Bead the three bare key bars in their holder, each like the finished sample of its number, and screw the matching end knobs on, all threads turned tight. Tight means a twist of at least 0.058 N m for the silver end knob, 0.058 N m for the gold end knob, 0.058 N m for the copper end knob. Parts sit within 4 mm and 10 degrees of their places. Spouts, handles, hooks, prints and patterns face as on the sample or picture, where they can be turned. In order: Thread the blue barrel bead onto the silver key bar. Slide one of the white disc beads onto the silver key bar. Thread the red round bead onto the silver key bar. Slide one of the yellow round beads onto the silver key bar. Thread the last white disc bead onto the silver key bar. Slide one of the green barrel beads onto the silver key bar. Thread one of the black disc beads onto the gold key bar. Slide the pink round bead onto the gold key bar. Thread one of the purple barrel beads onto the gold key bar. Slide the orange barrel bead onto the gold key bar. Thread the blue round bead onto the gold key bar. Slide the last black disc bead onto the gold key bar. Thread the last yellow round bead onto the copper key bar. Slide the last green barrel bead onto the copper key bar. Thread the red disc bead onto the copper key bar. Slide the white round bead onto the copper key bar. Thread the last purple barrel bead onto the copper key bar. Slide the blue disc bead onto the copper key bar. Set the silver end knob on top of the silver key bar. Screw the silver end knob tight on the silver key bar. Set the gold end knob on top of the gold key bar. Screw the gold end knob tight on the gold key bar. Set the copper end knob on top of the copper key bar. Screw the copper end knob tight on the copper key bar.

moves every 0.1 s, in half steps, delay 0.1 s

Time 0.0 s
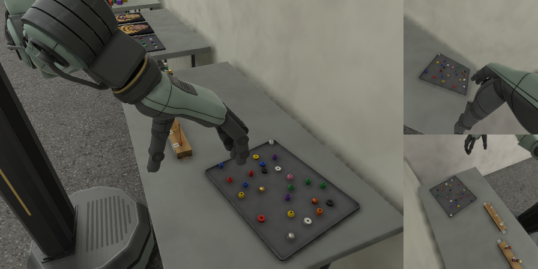C537 R500574339500600500595500530115t519487648i527625649m505626650r484626645e423541391

hold
Rm500498500
Ri497500500m500477498r500488501
Ri495500500m501448482r500451492
Ri493500499m502437455r502430465
Rm502455450r503442438
Rm502481466r503474446
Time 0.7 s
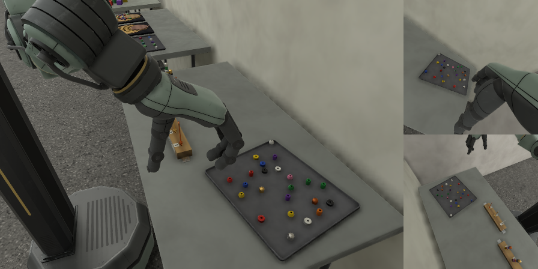C537 R500574339500600500595500530098t519487648i523624649m506584639r483590642e423541391

Rm501496487
Rm500499493r500500492
Ri500501500m500500494
R498502511502498498500t500503501i500497500
R497504527501496496500t500507501i500493500
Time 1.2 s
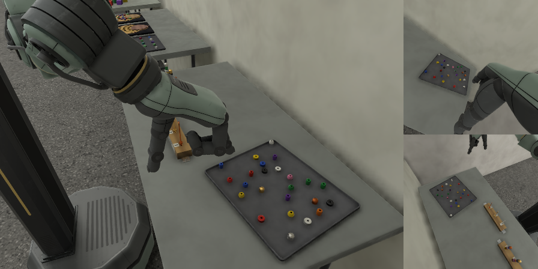C537 R500574339500600500595500530081t520487647i520621650m508553591r486548580e423541391

R494508550503494493500t500510501i500491500
R493512573506490491500t500511500i500491500
R492518589508486488500t500510500i500490500
R492520600507486486500t500510500i500490498
R491520604507486484500t500510500i500490492
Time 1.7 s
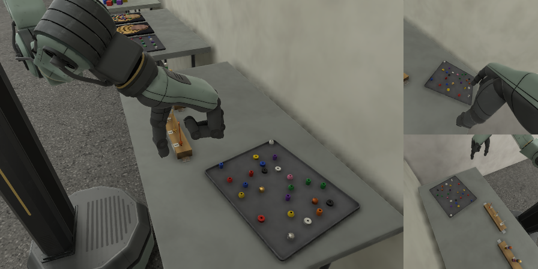C537 R499577355508600504592491537060t520501649i520607650m508553590r486548580e418551400

R489520604509484484500t500510495i501490486
R491520604509484484500t501511488i502491484
R491520604509484486500t501509484i502491489
R491520604509484486500t501507486i501491495
R491520604511484483500t501507491i501490499
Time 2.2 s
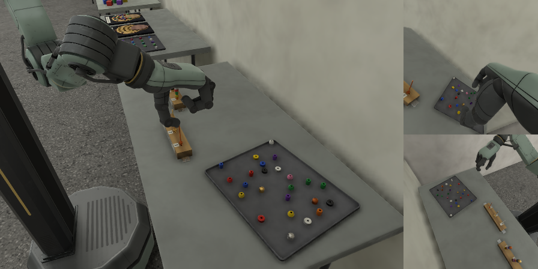C537 R497582384521597512584476549033t521519638i522589632m508553590r486548580e408564418

R491520606511484483500t501509496i501494500
R491520604509484486500t501510499i501496500
R491522604509484486500
R491522604509486484500t500500499
R491520604509486484500t500499498i501494497m500500498r500500498
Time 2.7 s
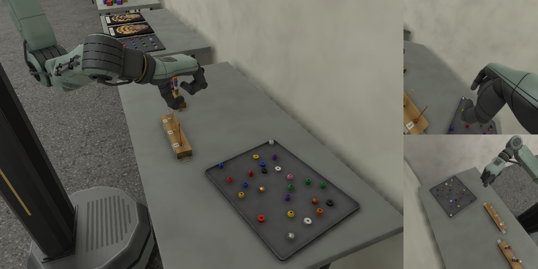C537 R495586410531592522573462557017t522530629i523580631m508553589r486548580e398572434

R491520602509484484500t500498500i499500500m500500501r500500499
R491520602509484484500t500503500m500500501
R493520604509484484500t500504499i500498499m500500499r500500499
R493522604509484484500t501509497i502491496m500499496r500500497
R493522604509484484500t500500501i500501500m500500501r500500501
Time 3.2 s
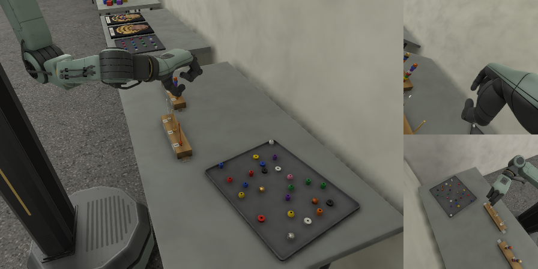C537 R493592442542584535555446564013t522533628i523578630m508553589r486548579e386576447

R491520602509486484500t500498502i499505502m500500502
R491520602509486484500
R493520604509484484500
R493522604509484484500
R494522597507486486500
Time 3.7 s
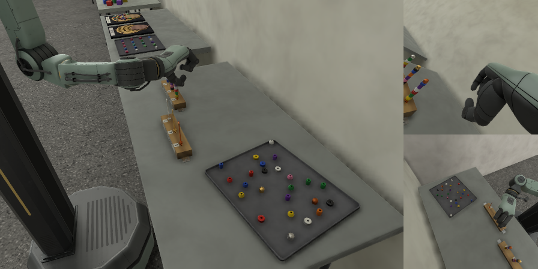C537 R491597472547574547537435566013t523533629i523579630m508552589r486548580e377576454

R494518587507488486500
R496512568506490489500
R498510549505492493500
R500506529503494495500
hold
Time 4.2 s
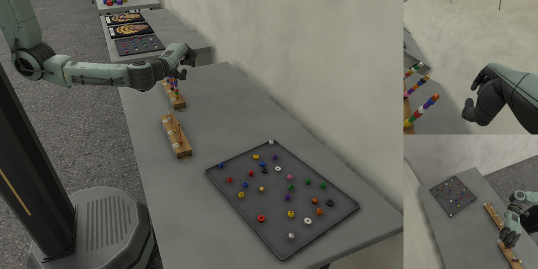C537 R489602493549567556523428566013t523533629i523579630m508552589r486548580e374576454

hold
hold
B500500499
B500500495
B500500489
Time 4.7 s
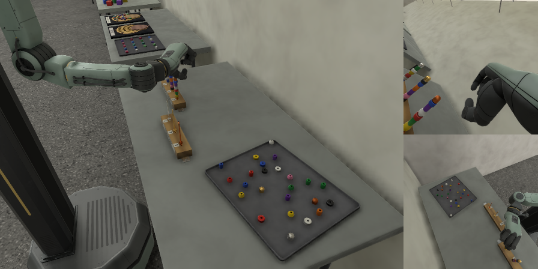C537 R489602494550566557522427565013t523533629i523579630m508552589r486548580e375576454

B500500483
B500500477
B500500472
B500500468
R499500498 B500500464
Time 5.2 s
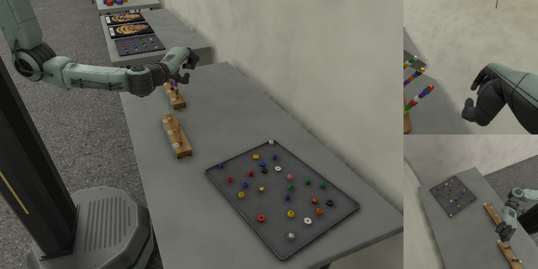C537 R493602484554566552527427563013t523533629i523579630m508552589r486548580e375576453

B500500459
B500500454
R502500499 B500500450
B500500447
B500500444
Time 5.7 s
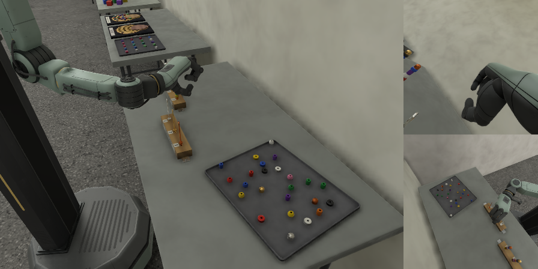C537 R497602460562566543537427558013t523533629i523579630m508552589r486548580e376576450

B500500440
B500500438
B500500435
B500500434
R499500498 B500500432
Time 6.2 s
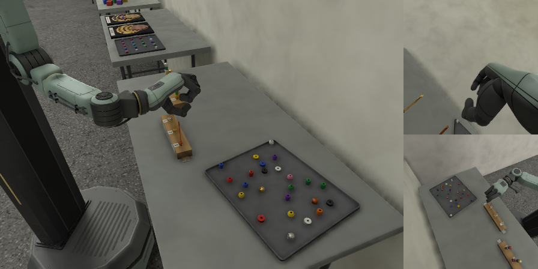C537 R496602426570566527550427547013t523533629i523579630m508552589r486548580e376576445

B500500431
B500500430
B500500431
B500500431
B500500431
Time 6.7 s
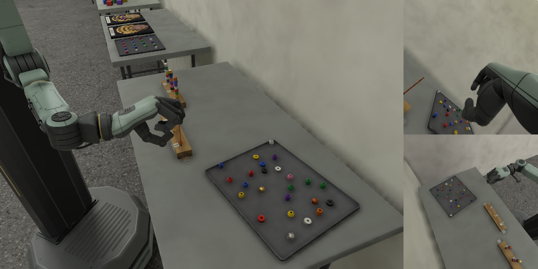C537 R485602391575566507561427533013t523533629i523579630m508552589r486548580e375576441

B500500432
B500500434
B500500437
B500500439
B500500441
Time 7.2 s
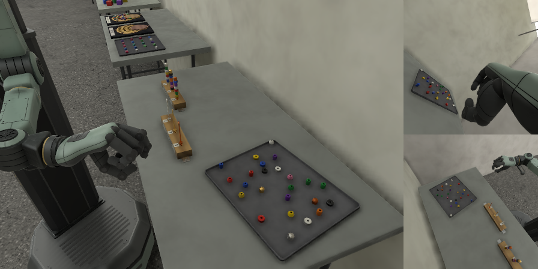C537 R467602360574566488567427516013t523533629i523579630m508552589r486548580e372576436

B500500444
B500500448
R502500500 B500500451
B500500455
B500500460
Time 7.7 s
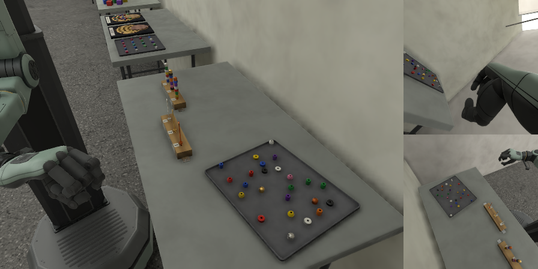C537 R447602340570566473569427502013t523533629i523579630m508552589r486548580e370576434

R500500502 B500500465
B500500470
B500500474
B500500479
R502500500 B500500485
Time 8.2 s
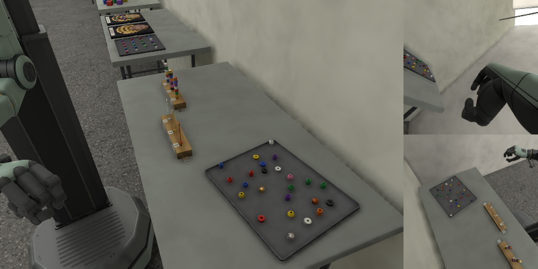C537 R433602330567566465569427494013t523533629i523579630m508552589r486548580e368576432

B500500491
B500500496
B504500500
B511500505
B520500509
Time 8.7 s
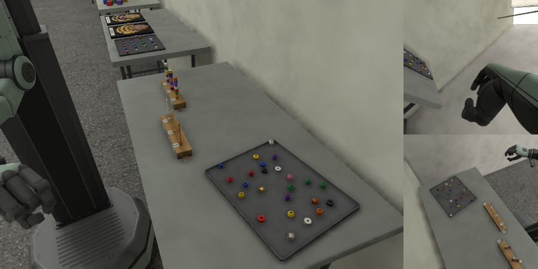C537 R431602328566566463568427493013t523533629i523579630m508552589r486548580e368576432

R504502496500500500500 B529500513
B538501517
B545501520
B550501521
B555501522
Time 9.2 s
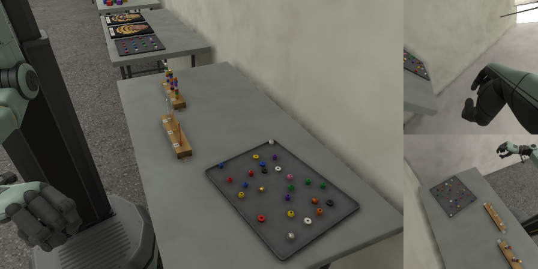C537 R448602315568566467569427497013t523533629i523579630m508552589r486548580e377576417

B558501525
B560501525
B560502526
B559502526
B557501523
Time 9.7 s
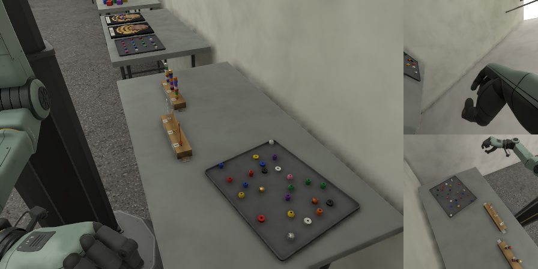C537 R478602297571566474569427504013t523533629i523579630m508552589r486548580e397576392

B553501520
B547501520
B540501518
B533501513
B525501510
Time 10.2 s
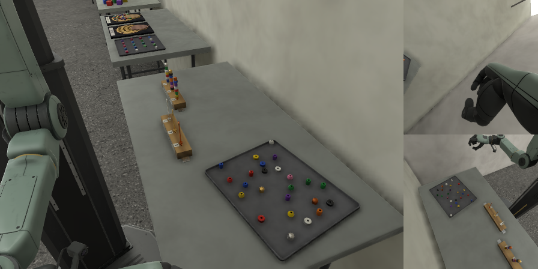C537 R501602285572566479568427508013t523533629i523579630m508552589r486548580e416576372

B516500505
B506500502
hold
hold
hold
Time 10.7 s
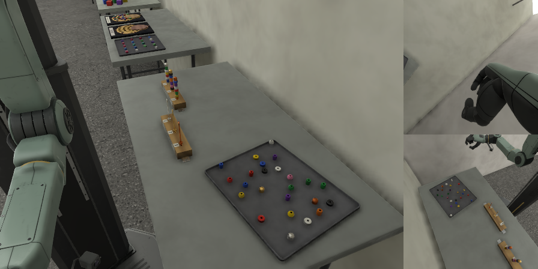C537 R508602282573566481568427510013t523533629i523579630m508552589r486548580e421576367

hold
hold
hold
hold
R504498516503502505500
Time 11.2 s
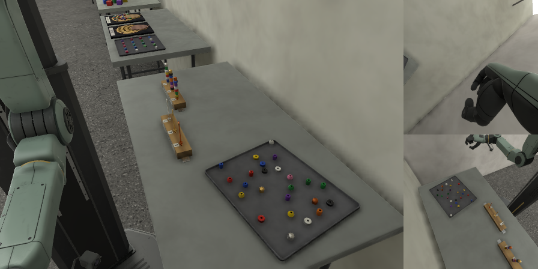C537 R508602282573566481568427510013t523533629i523579630m508552589r486548580e421576367

R513500530507502512500
R522500549512504519500
R527500563514506524500
R529498573516506527500
R530498576516506527500
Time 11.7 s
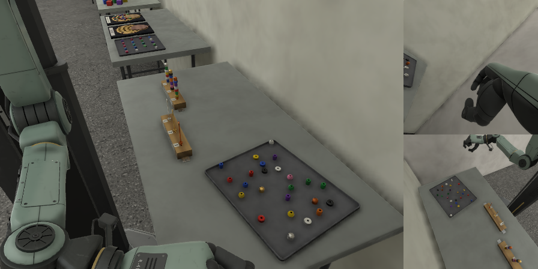C537 R513603294560578485579439500013t523533629i523579630m508552589r486548580e418576374

R532498574518506527500
R532500574518506527500
R533500573518508527500
R532500574520508528500
R532500574520506528500
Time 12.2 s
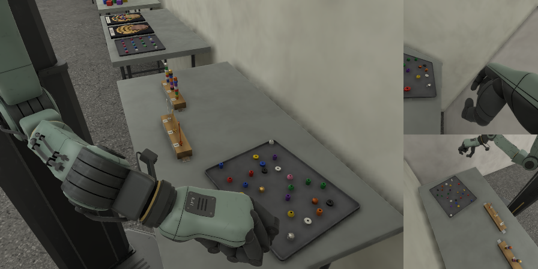C537 R521603316536593496592464486013t523533629i523579630m508552589r486548580e411575376

R533502573517506529500
R533502573517508529500
R533500573518508527500
R532502570518506525500
R527502563516504525500
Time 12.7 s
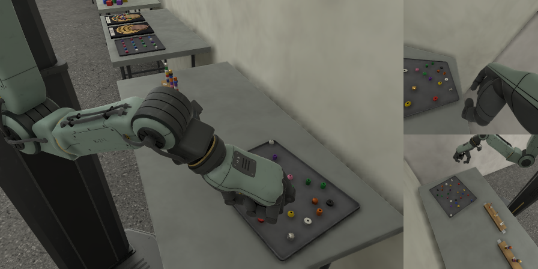C537 R529604337510599510597493476013t523533629i523579630m508552589r486548580e417576367

R522502549513504520500
R516500533509504513500
R506500516506502508500
R500500506
hold
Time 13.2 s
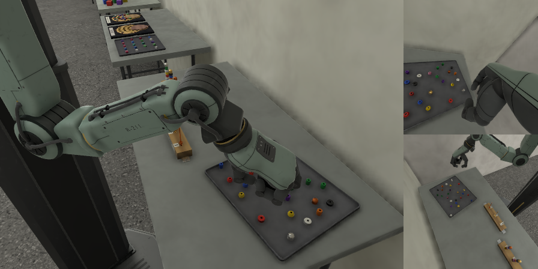C537 R532604347497598519596509473013t523533629i523579630m508552589r486548580e427576363

hold
E502500
E514499
E538498
E569497
E599495
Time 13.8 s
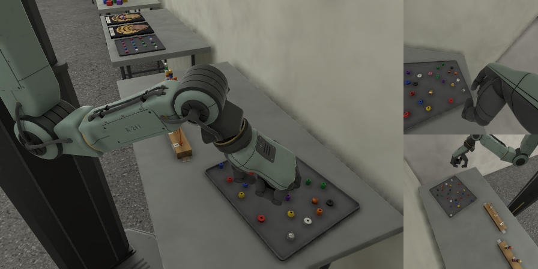C537 R532604347496598519596509473013t523533629i523579630m508552589r486548580e427576363

E625494
E645493
E655492
E656492
E648493
